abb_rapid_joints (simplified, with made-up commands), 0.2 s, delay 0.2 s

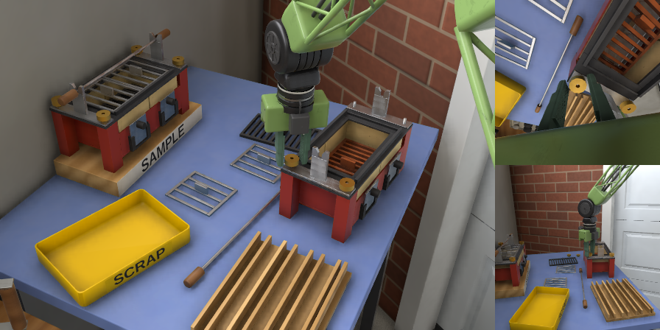R joints -1 38 99 0 43 -167, 867 19 128, 0 0 -100, -19 -98 0, 34. Torso joints 560. Base. Camera 65 416 797, 74 -29 -60, -35 -94 1
MoveAbsJ [-1.4,38.0,99.2,-0.4,42.9,-167.4], v10, fine, tool0;
g_MoveTo 33.7;
Set_torso [560.1];
Set_base [0.0,0.0,0.0];

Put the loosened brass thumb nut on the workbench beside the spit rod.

MoveAbsJ [-1.4,38.0,99.2,-0.3,43.0,-143.2], v10, fine, tool0;
